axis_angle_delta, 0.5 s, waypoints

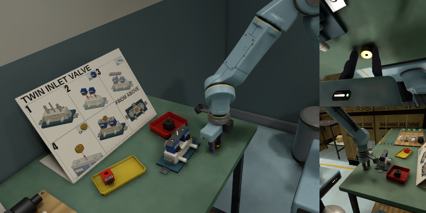R 435 168 16, 0 0 -100, -12 -99 0, 36. Base. Camera 160 803 603, 53 -66 -53, -82 -57 -11

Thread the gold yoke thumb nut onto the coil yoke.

position: 0.0 0.0 0.0; gripper: 1.7
